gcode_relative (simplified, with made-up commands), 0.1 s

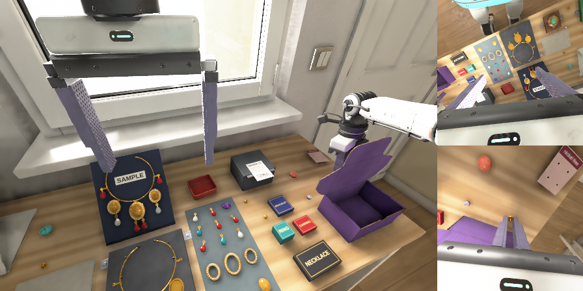R 564 -462 43, -11 -8 -99, 49 -87 1, 13. L 370 50 343, 0 0 -100, 0 100 0, 128. Base. Camera 157 -10 516, 80 -9 -60, -11 -99 0

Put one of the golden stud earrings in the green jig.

T1 G91 G1 X-1.7 Y14.8 Z17.3 A0.0 B0.3 C3.3 S10.7
